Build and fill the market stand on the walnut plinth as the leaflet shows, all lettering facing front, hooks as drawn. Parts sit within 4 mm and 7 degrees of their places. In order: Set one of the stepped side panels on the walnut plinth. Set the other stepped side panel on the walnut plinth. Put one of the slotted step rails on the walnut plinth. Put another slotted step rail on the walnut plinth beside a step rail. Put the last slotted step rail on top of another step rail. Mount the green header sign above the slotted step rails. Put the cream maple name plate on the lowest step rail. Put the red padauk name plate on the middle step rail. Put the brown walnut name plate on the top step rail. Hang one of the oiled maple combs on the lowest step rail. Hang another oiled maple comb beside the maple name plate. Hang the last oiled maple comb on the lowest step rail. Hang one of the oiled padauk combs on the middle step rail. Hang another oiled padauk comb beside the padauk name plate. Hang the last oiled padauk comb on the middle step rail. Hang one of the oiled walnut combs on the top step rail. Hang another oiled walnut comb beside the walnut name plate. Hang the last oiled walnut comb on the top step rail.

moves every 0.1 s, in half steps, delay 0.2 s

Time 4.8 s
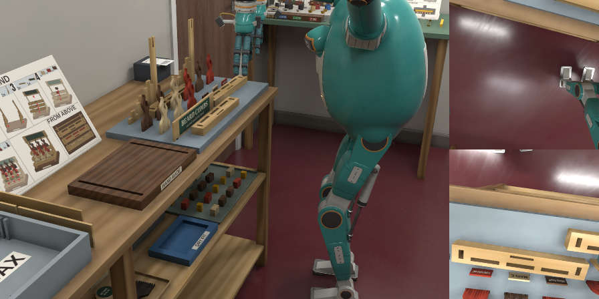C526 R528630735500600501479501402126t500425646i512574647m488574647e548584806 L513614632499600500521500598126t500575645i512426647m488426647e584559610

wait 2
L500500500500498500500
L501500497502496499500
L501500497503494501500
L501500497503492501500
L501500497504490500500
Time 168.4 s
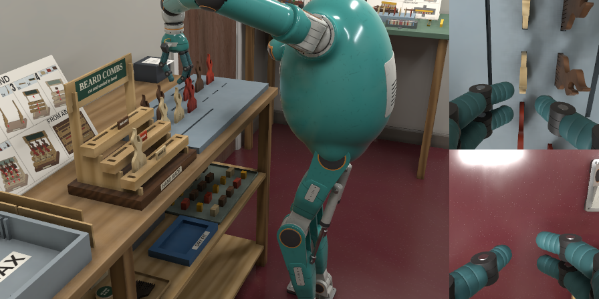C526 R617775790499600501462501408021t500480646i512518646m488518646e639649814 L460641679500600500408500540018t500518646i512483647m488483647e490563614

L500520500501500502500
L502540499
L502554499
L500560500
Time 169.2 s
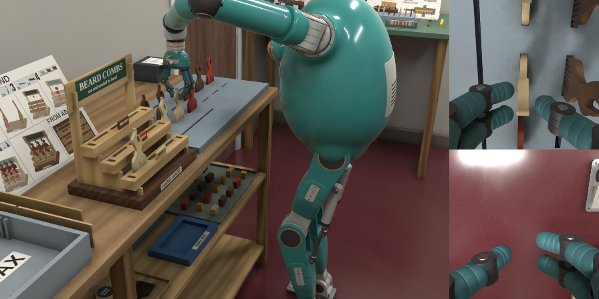C526 R617775790499600501462501408021t500480646i512518646m488518646e639649814 L460656680499600501408499540018t500518646i512483647m488483647e486569616

hold
Lt500495500i500505500m500504500
Li500506500m500505500
Lt500494500i500506500m500505500
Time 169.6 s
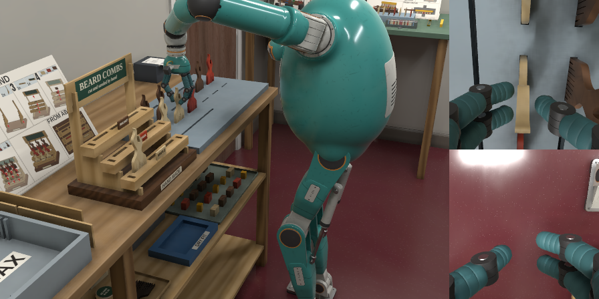C526 R617775790499600501462501408021t500480646i512518646m488518646e639649814 L460657680499600501408499540016t500517646i512484647m488484647e486569616

Lt500495500i500506500m500505500
Lt500495500i500506500m500505500
Lt500499500i500501499m500505500
Lt500491495i500508496m500506497
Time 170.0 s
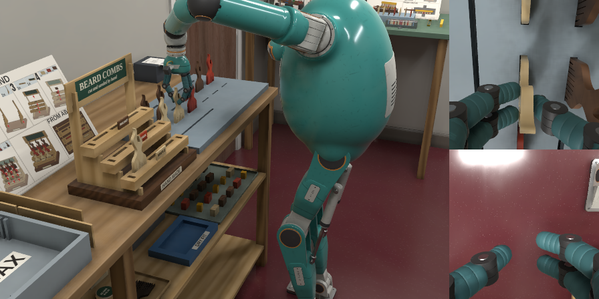C526 R617775790499600501462501408021t500480646i512518646m488518646e639649814 L460657680499600501408499540005t500512646i512490648m488489647e486569616

Lt500482491i500514493m500512494
L500498500t500476486i500519491m500516491
L500486500t500477487
L501472497m500516492
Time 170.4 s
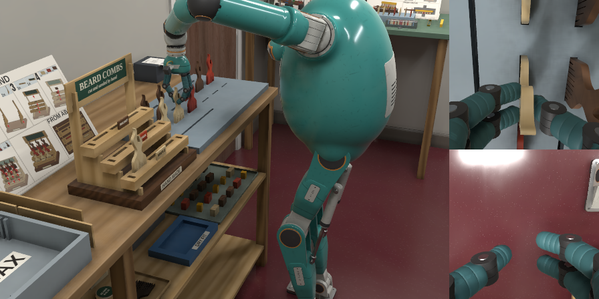C526 R617775790499600501462501408021t500480646i512518646m488518646e639649814 L460657680499600501408499540003t500510645i512491647m488491646e486569616

L507464484501500502500t500478488e519480479
L514464466
L526464442501500502500
L534464421500500504500
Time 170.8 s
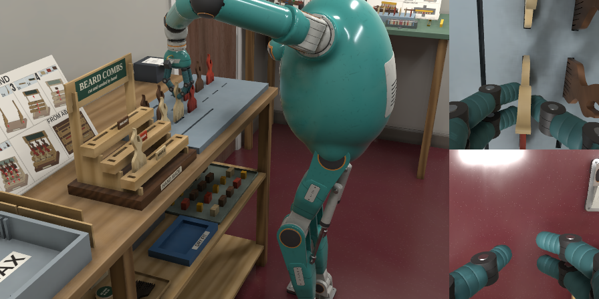C526 R616775790498600501462501408021t500480646i512518646m488518646e639649814 L461650676498600501408498540002t500510645i512491647m488491646e490566611

L535464412500500506500
L534464408500500504500
L531464407500500504500
L527464409500500504500
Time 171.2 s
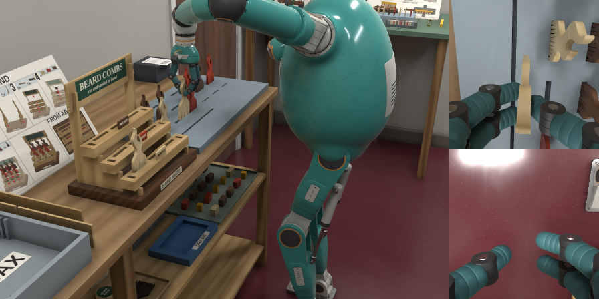C526 R617775790499600501462501408021t500480646i512518646m488518646e639649814 L468642657494600502408494540002t500510645i512491647m488491646e505567592

L522466407500498504500
L519468404500500504500
L512468402498500505500
L505470403499500507500e579546461
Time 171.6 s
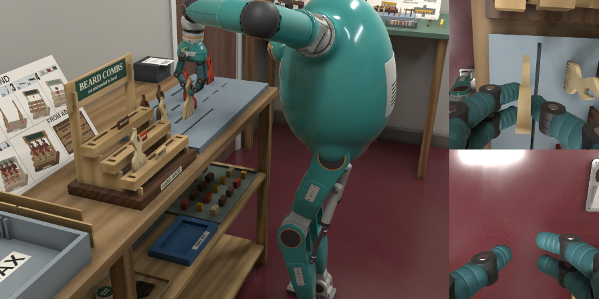C526 R617775790499600501462501408021t500480646i512518646m488518646e639649814 L473635636490599502409490539002t500510645i512491647m488491646e524575576

L496476402500500506500e568544472
L485484400500500506500e557536481
L474494400499498507500e543526489
L465504404499498507500e531518491
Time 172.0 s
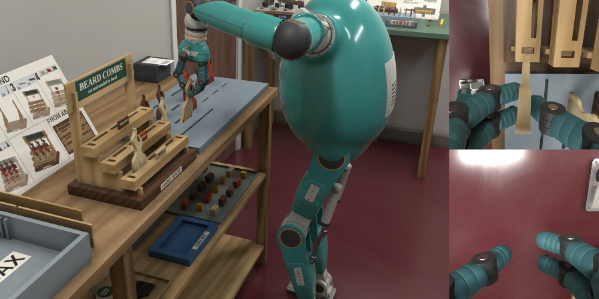C526 R617775790499600501462501408021t500480646i512518646m488518646e639649814 L472630615485599503409485539002t500510645i512491647m488491646e540584569

L456512410499500507500e516510496
L452520414499500509500e508502499
L449528424499500507500e496498502
L452530436499498507500e488498503
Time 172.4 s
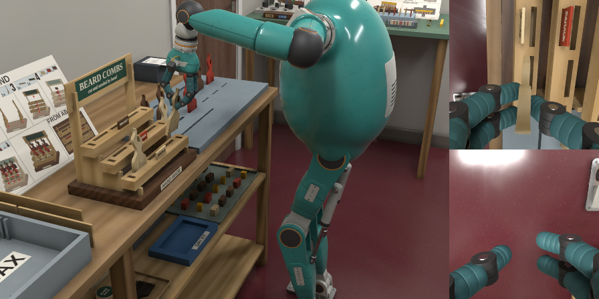C526 R617775790499600501462501408021t500480646i512518646m488518646e639649814 L463632594479598503410480539002t500510645i512491647m488491646e545587568

L466530460
L487530484499500503500
L497518497
hold
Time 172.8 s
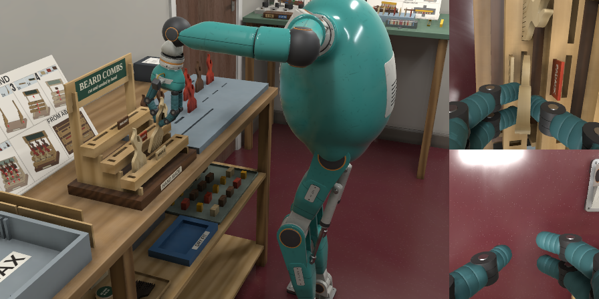C526 R617775790499600501462501408021t500480646i512518646m488518646e639649814 L456639585477597502410477538002t500510645i512491647m488491646e543586568

hold
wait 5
L499504503501498502500
L499508503500498504500
L503508501
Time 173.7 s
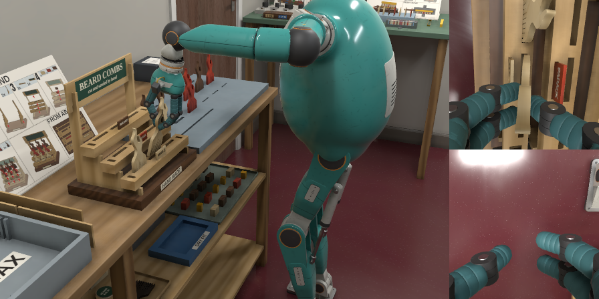C526 R617775790499600501462501408021t500480646i512518646m488518646e639649814 L456639585476597502410477538002t500510645i512491647m488491646e543586568

L506506498
L507506497
L504506498499500498500
L493502503495500489500
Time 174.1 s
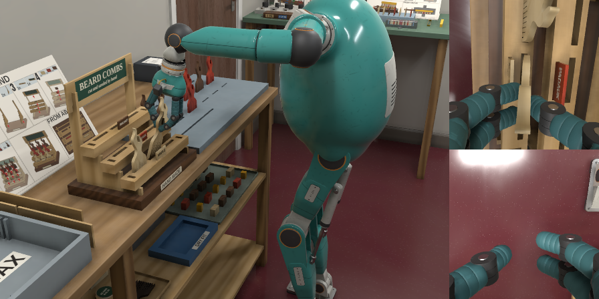C526 R617775790499600501462501408021t500480646i512518646m488518646e639649814 L456641585474597502411475537002t500510645i512491647m488491646e545587568

L480500508493500477500
L472502505496500469500
L471502499500502470500
L482500499501502482500
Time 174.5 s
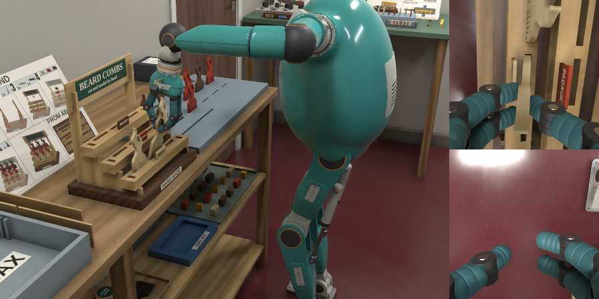C526 R617775790499600501462501408021t500480646i512518646m488518646e639649814 L454642586486599499409487538002t500510645i512491647m488491646e533581571

hold
hold
hold
L496508500501500497500
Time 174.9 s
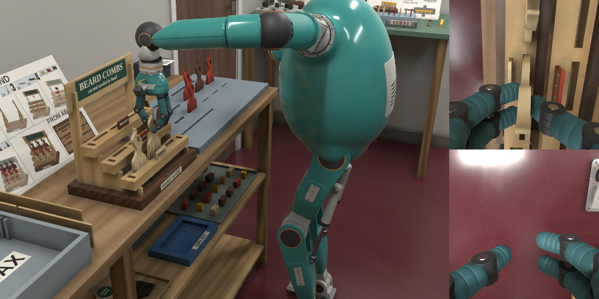C526 R617775790499600501462501408021t500480646i512518646m488518646e639649814 L451642586497600499408497539002t500510645i512491647m488491646e527578574

L494516500500500494500
L494520502498500494500
L494516502498500496500t500484492i500515493m500513494
L498510501t500494498i500505498m500504498
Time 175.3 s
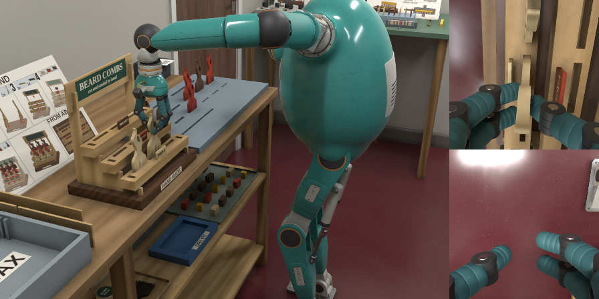C526 R617775790499600501462501408021t500480646i512518646m488518646e639649814 L451644586500600499408500539002t500510645i512491647m488491646e524577576

Lt500501500i500499500m500499500
Lt500502500i500498500m500498500
Lt500503500i500497500m500497500
Lt500504500i500496500m500496500
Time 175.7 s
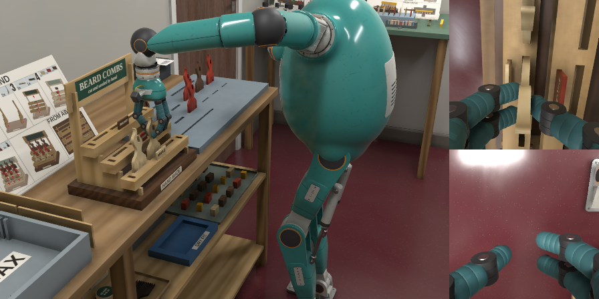C526 R617775790499600501462501408021t500480646i512518646m488518646e639649814 L450646586501600499408501539005t500511645i512489647m488489646e523577576

Lt500505500i500494500m500495500
Li500496500
hold
Lt500501500
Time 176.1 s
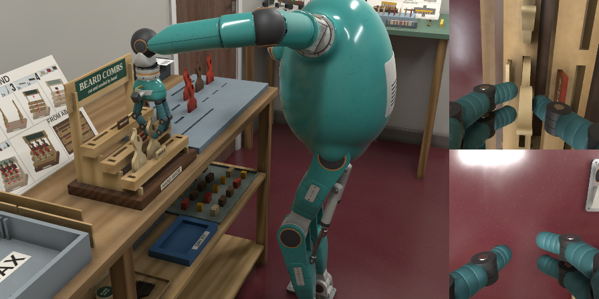C526 R617775790499600501462501408021t500480646i512518646m488518646e639649814 L450646586501600499408501539015t500516645i512484647m488485646e523577576

L500496500
L500482500
L500464500
L500446500
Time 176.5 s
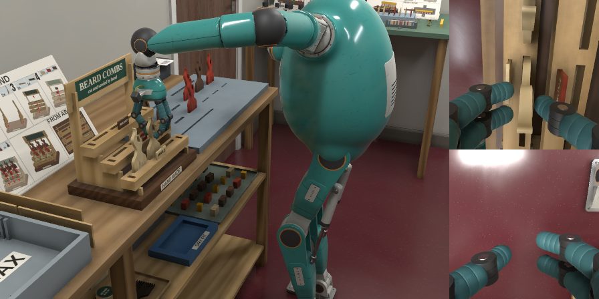C526 R617775790499600501462501408021t500480646i512518646m488518646e639649814 L450645586501600499408501539018t500518645i512483647m488483646e523577576

L502436504499500498500
L505438517
L512446534500500500500
L521464563
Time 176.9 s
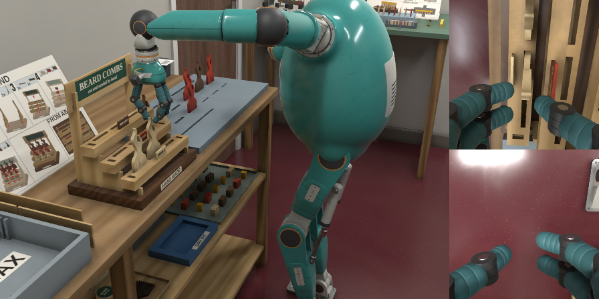C526 R617775790499600501462501408021t500480646i512518646m488518646e639649814 L451632587501600499408502539018t500518645i512483647m488483646e524576576

L530482589
L533492601503500501500
L531496602
L525502602
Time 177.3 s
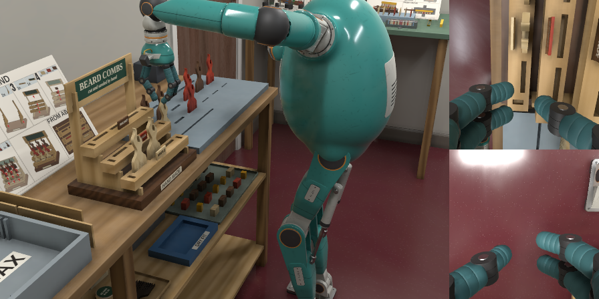C526 R617775790499600501462501408021t500480646i512518646m488518646e639649814 L457626605500600499408500539018t500518645i512483647m488483646e525576576

L515508604503500501500
L502514605
L493522604e448470541
L481530601e441466550
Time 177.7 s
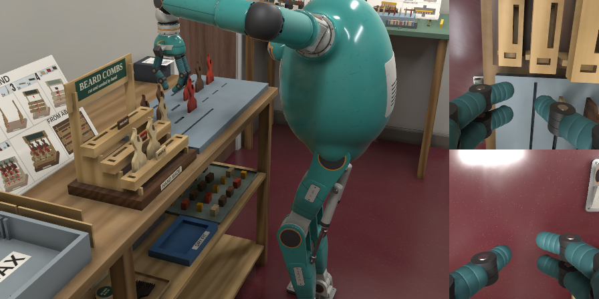C526 R617775790499600501462501408021t500480646i512518646m488518646e639649814 L461628627499600500408499539018t500518645i512483647m488483646e518572580

L472534594503502501500e438470558
L465542584
L463540572
L468530552
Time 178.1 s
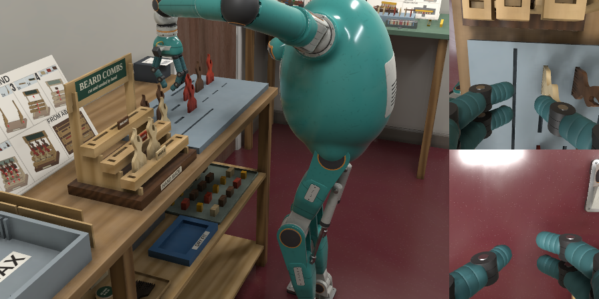C526 R617775790499600501462501408021t500480646i512518646m488518646e639649814 L455635648499600500408499540018t500518645i512483647m488483646e504566593

L477520533
L489510515
L497504503501500502500
L500500500
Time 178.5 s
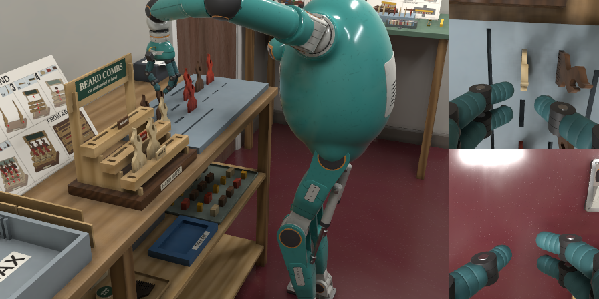C526 R617775790499600501462501408021t500480646i512518646m488518646e639649814 L450640657499600501408499540018t500518645i512483647m488483646e497566601

hold
L500502500
L502518499
L502538499
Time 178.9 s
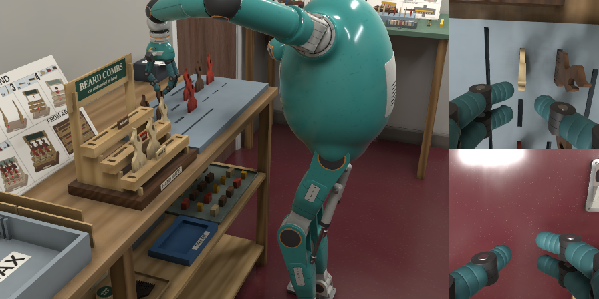C526 R617775790499600501462501408021t500480646i512518646m488518646e639649814 L450640657499600501408498540018t500518645i512483647m488483646e497566600

L501556497
L499562498
L500556500
L501542502
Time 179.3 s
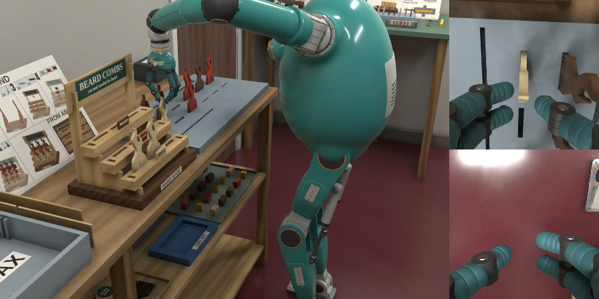C526 R617775790499600501462501408021t500480646i512518646m488518646e639649814 L450651657499600501408499540018t500518645i512483647m488483646e495569601

L501522502
L500508500
hold
Lt500496500i500505499m500504500
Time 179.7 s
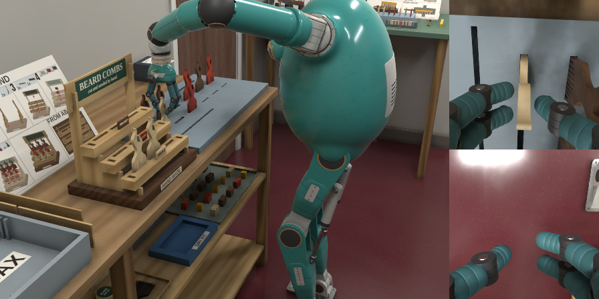C526 R617775790499600501462501408021t500480646i512518646m488518646e639649814 L450657657499600501408498540018t500518645i512483647m488483646e494571602

Lt500495500i500506499
Lt500495500i500506500m500504500
Lt500495500i500505500m500504500
Lt500495500i500504500m500504500
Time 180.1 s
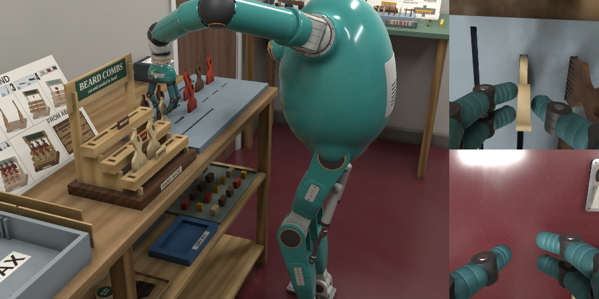C526 R617775790499600501462501408021t500480646i512518646m488518646e639649814 L450657657499600501408498540009t500513645i512488646m488487646e494571602

Lt500500499i500501500m500504500
Lt500499500i500502500m500501500
Lt500490496i500508497m500506498
Lt500481491i500514493m500512494
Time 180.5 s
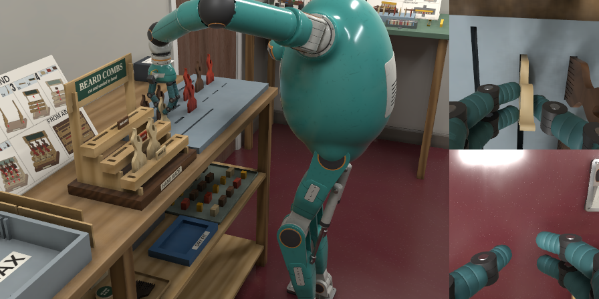C526 R617775790499600501462501408021t500480646i512518646m488518646e639649814 L450657657499600501408498540006t500513646i512489647m488489647e494571602

Lt500476487i500518491m500517492
L500498500t500478488i500518491
L500484500
L501470497e509486496
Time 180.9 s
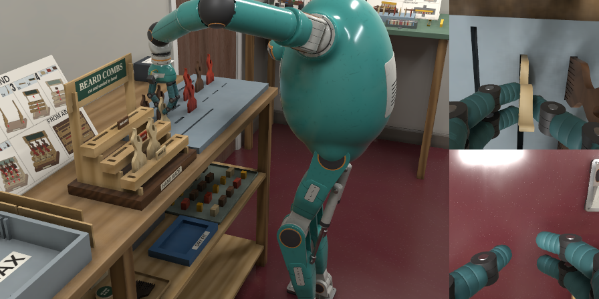C526 R617775790499600501462501408021t500480646i512518646m488518646e639649814 L450657657499600501408498540002t500510645i512491646m488490646e494571602

L511460489e520482485
L523454477501500502500
L540446460
L553442446500498504500
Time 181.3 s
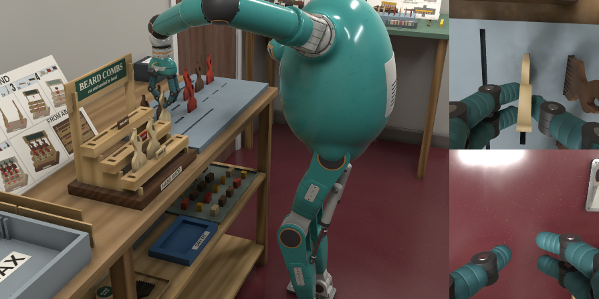C526 R617775790499600501462501408021t500480646i512518646m488518646e639649814 L452649654498600501408497540002t500510645i512491646m488490646e498568598

L557440438500498506500
L552442433500500504500
L542448424499500507500
L530456414499500509500
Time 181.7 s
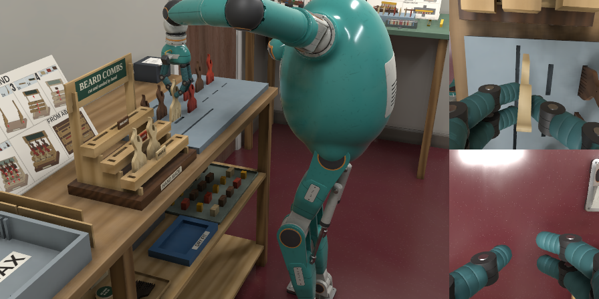C526 R617775790499600501462501408021t500480646i512518646m488518646e639649814 L464636641493600502408493539002t500510645i512491646m488490646e515570583

L510466405500500511500
L496476400501500513500
L487488399502500514500e568548470
R500500500 L484502403500498515500
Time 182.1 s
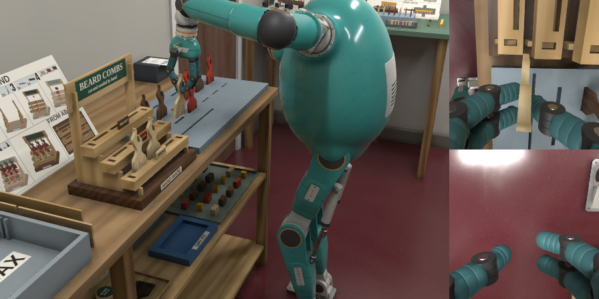C526 R617775790499600501462501408021t500480646i512518646m488518646e639649814 L467628621484599503409485539002t500510645i512491646m488490646e533579572

L486530424498498512500
L492554449499500507500
L495552476
L498538494
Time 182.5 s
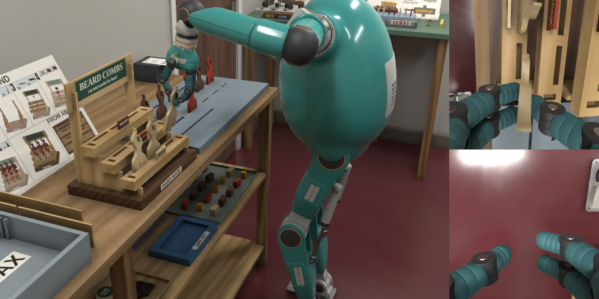C526 R617775790499600501462501408021t500480646i512518646m488518646e639649814 L464634604476597503411477538002t500510645i512491646m488490646e543586568

L500520500
hold
L500500500
hold
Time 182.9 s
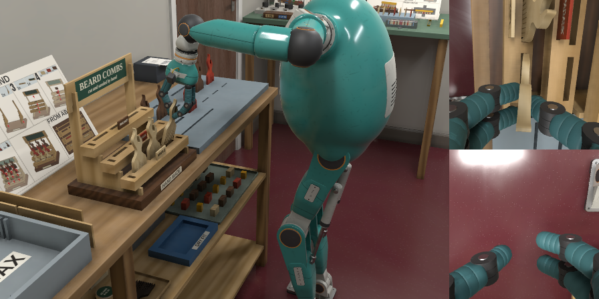C526 R617775790499600501462501408021t500480646i512518646m488518646e639649814 L464639603476597503411477538002t500510645i512491646m488490646e544586568

hold
L499500503501498502500
L499502503502496504500e504510498
L501506502
L501506502501498502500
L502506499
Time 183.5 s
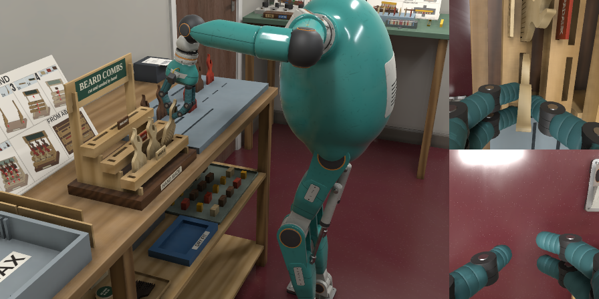C526 R617775790499600501462501408021t500480646i512518646m488518646e639649814 L463640603474597503410475536002t500509645i512491646m488490646e545588568

L506506498
L506506498
L504506498501500497500
L493502503497500488500
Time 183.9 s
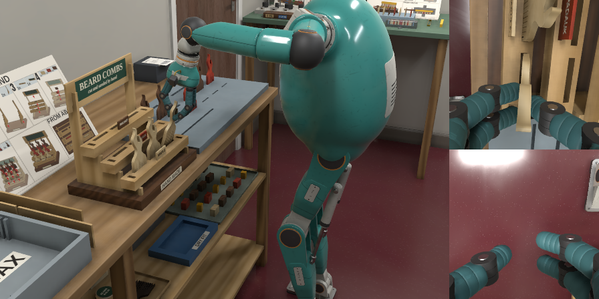C526 R617775790499600501462501408021t500480646i512518646m488518646e639649814 L464641603474596503410474536002t500509645i512491646m488490646e546588568

L479500507493502477500
L472502505496502469500
L472502501500500470500
L482500499501500482500m500517492
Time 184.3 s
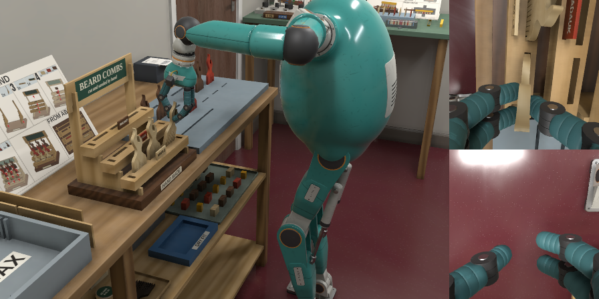C526 R617775790499600501462501408021t500480646i512518646m488518646e639649814 L462642604485599500408486537002t500509645i512491646m488490646e535581571

hold
hold
hold
L498510501499500498500
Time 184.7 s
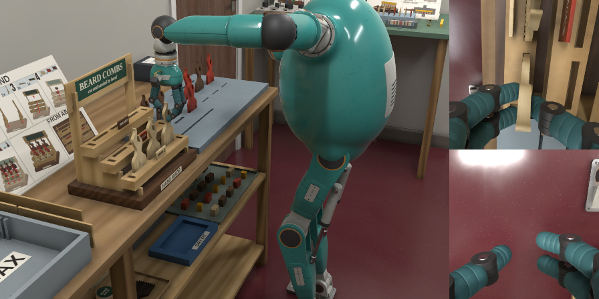C526 R617775790499600501462501408021t500480646i512518646m488518646e639649814 L459642604497600501407496537002t500509645i512491646m488490646e529579573

L494518502498500494500
L494518502498500494500
L494516502498500494500t500484492i500514494m500513494
Lt500494498i500505498m500505498
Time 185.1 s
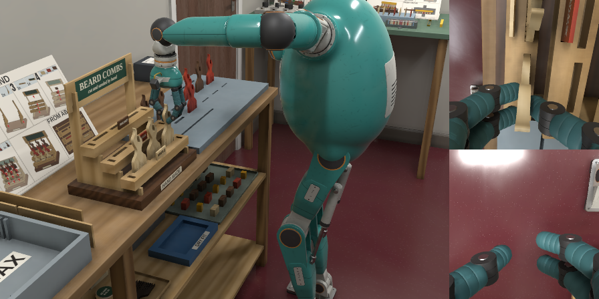C526 R617775790499600501462501408021t500480646i512518646m488518646e639649814 L458644604499600500407499537002t500509645i512491646m488490646e526577574

Lt500501500i500499500m500499500
Lt500502500i500498500m500498500
Lt500503500i500497500m500497500
Lt500504500i500496500m500496500
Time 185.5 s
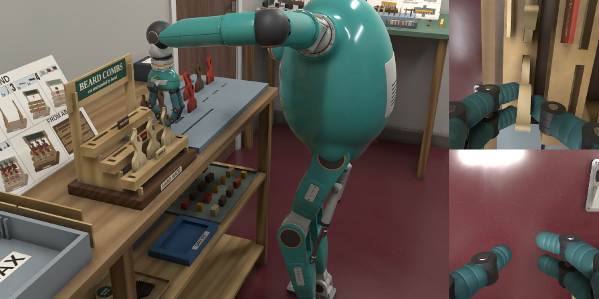C526 R617775790499600501462501408021t500480646i512518646m488518646e639649814 L458646604501600499407501537005t500511645i512489647m488489646e525577575

Lt500506500i500495500m500495500
Lt500504500m500497500
hold
Lt500501500
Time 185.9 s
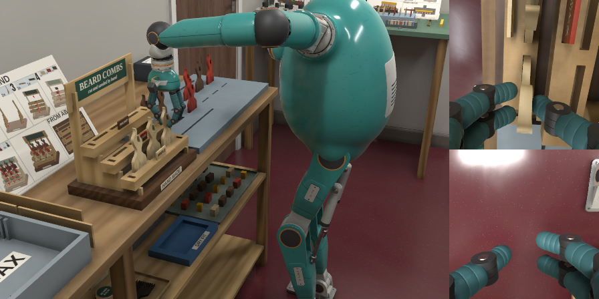C526 R617775790499600501462501408021t500480646i512518646m488518646e639649814 L458646604501600499407501537015t500516645i512485647m488484646e525577575

L500498500
L500482500
L500464500
L500448500
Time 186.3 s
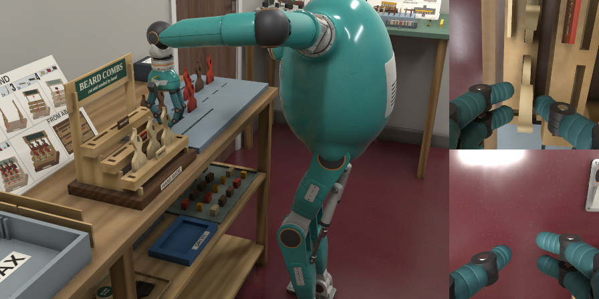C526 R617775790499600501462501408021t500480646i512518646m488518646e639649814 L458644604501600499407501537018t500518645i512483647m488484646e525577575

L502438504
L504440524
L505450550500500500500
L508462577
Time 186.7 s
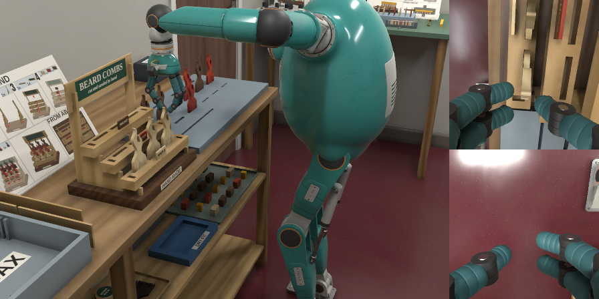C526 R617775790499600501462501408021t500480646i512518646m488518646e639649814 L459632606501600500407501537018t500518645i512483647m488484646e526576575

L511472595
L512480603
L512486603
L510494604503502501500e458468539
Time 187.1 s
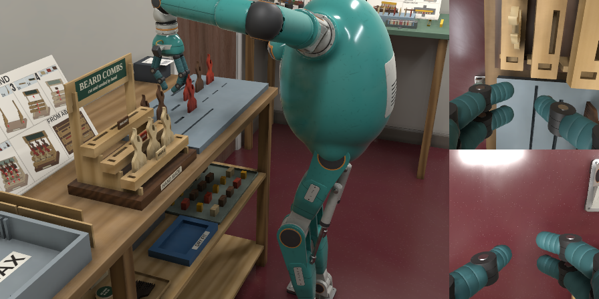C526 R617775790499600501462501408021t500480646i512518646m488518646e639649814 L461625625501600499407501537018t500518645i512483647m488484646e519572580

L510502604e457466544
L512506603e454466551
L512516603
L510520602
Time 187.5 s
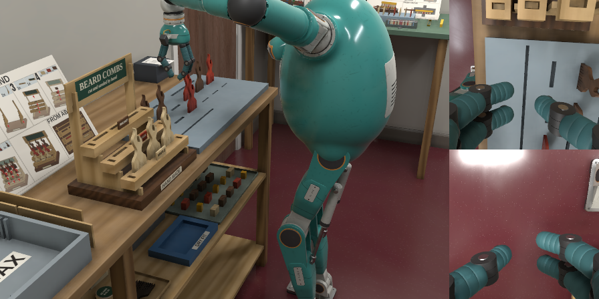C526 R617775790499600501462501408021t500480646i512518646m488518646e639649814 L463625648500600500408500538018t500518645i512483647m488484646e509564590

L509524600
L511528599501502502500
L512528601e456480577
L513530601503500501500e459482584
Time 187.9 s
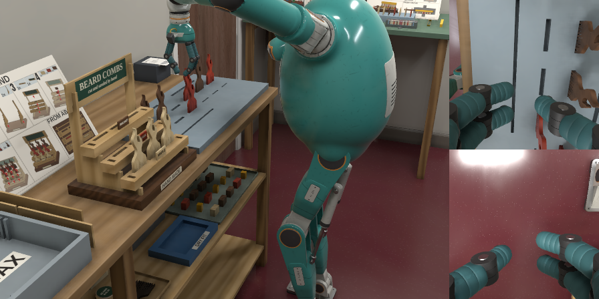C526 R617775790499600501462501408021t500480646i512518646m488518646e639649814 L466630671500600500408500539018t500518645i512483647m488484646e498559605

L511528599
L510532591
L508526583
L507520564503502501500
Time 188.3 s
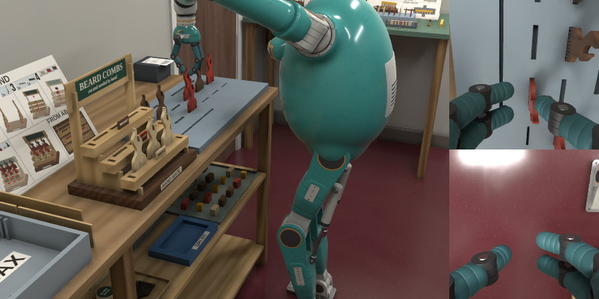C526 R617775790499600501462501408021t500480646i512518646m488518646e639649814 L469637692500600500408500539018t500518645i512483647m488484646e489557624

L506514541
L502506521
hold
hold
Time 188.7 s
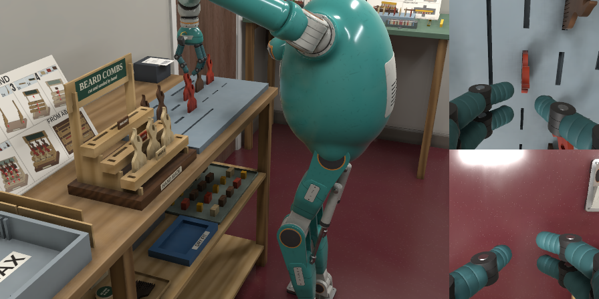C526 R617775790499600501462501408021t500480646i512518646m488518646e639649814 L470640703499600501408499539018t500518645i512483647m488484646e486558633

hold
hold
hold
L501502497
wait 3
